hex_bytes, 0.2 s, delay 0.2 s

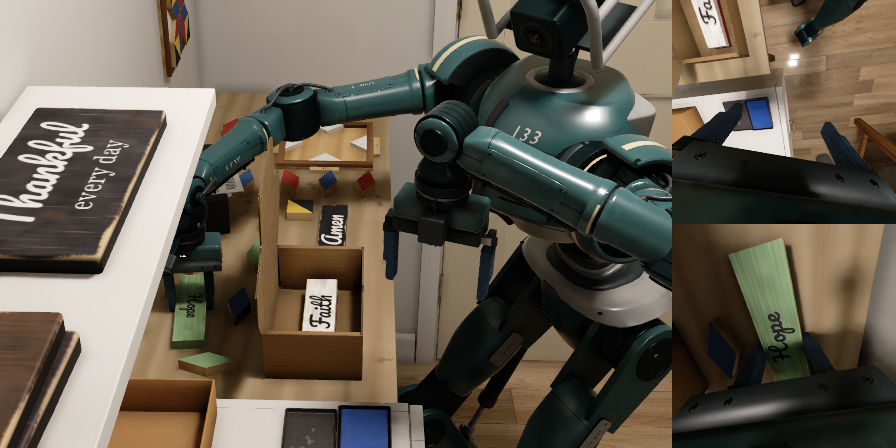R -235 964 1332, 1 100 0, -100 1 -7, 49. L 130 727 1057, 0 100 0, 93 0 -37, 110. Base. Camera 978, 0 52 85, 100 0 0

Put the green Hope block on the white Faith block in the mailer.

7147F864D7FA7FF809A51800800800800800800000800800800
